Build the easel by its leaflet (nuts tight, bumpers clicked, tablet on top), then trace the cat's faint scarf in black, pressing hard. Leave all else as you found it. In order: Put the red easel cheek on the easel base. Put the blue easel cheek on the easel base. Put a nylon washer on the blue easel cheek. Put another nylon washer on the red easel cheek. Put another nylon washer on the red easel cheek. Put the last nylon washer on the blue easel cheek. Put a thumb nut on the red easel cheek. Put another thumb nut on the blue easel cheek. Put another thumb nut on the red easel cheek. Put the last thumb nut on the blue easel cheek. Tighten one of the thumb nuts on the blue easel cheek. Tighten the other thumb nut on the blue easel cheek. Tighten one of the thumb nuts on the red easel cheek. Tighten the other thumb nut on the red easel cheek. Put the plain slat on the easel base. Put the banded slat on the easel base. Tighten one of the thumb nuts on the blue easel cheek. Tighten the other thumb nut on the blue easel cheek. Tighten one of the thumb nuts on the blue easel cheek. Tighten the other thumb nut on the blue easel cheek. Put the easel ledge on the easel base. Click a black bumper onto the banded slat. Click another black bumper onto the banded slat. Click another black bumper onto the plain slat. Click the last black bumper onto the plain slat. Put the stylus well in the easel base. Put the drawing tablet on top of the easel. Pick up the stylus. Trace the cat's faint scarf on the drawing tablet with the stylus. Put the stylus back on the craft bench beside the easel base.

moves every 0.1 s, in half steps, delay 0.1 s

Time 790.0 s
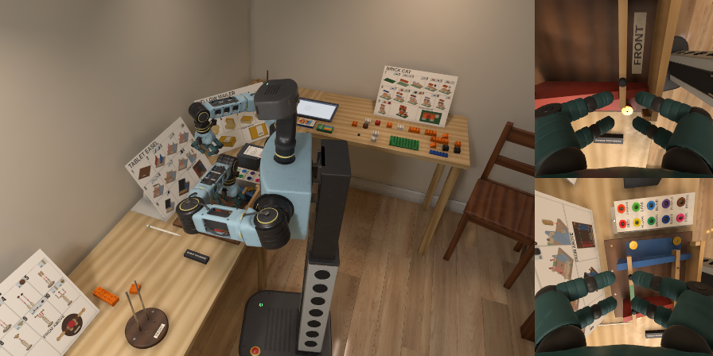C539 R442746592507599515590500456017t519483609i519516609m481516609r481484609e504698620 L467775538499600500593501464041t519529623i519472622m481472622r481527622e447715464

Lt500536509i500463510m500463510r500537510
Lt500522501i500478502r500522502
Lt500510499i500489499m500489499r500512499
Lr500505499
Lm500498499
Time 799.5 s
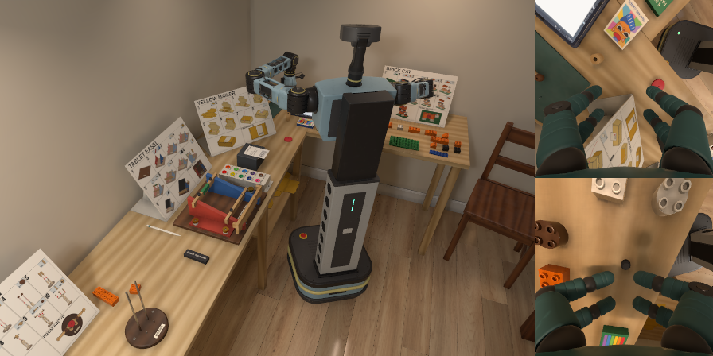C539 R635798720500600500487500401020t519482609i519518609m481518609r481482609e700717690 L535754736500600500539500408057t519537631i519464631m481463631r481537631e491701673

R500528496
hold
hold
hold
hold
Rt500505500i500495500m500495500r500505500
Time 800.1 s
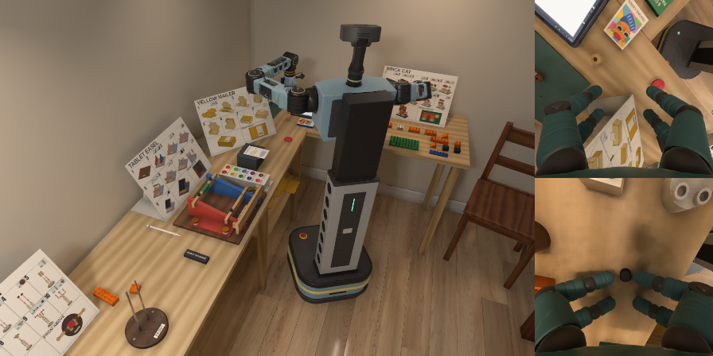C539 R635805720500600500487500401020t519482609i519518609m481518609r481482609e699720690 L535754736500600500539500408057t519537631i519464631m481463631r481537631e491701673

hold
Rt500505500i500495500m500495500r500505500
Rt500505500i500495500m500495500r500505500
Rt500505500i500495500m500495500r500505500
Rt500503500i500497500m500495500r500505500
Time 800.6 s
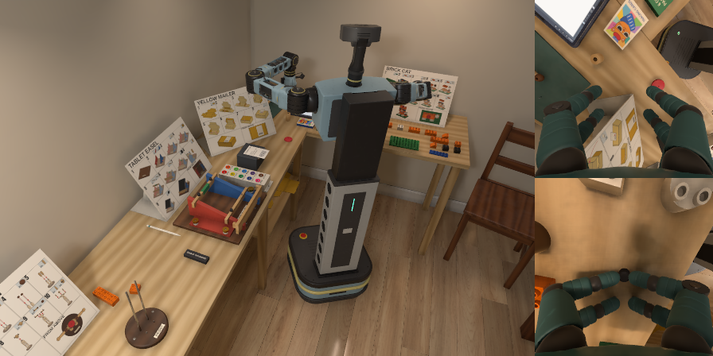C539 R635805720500600500487500401007t519489609i519512609m481512609r481488609e699720690 L535754736500600500539500408057t519537631i519464631m481463631r481537631e491701673

Rt500499500i500500499m500495500r500505500
Rt500499499m500495500r500505500
Rt500502498i500497498m500499499r500501499
Rt500505498i500494497m500498497r500502497
Rt500504498m500498497
hold
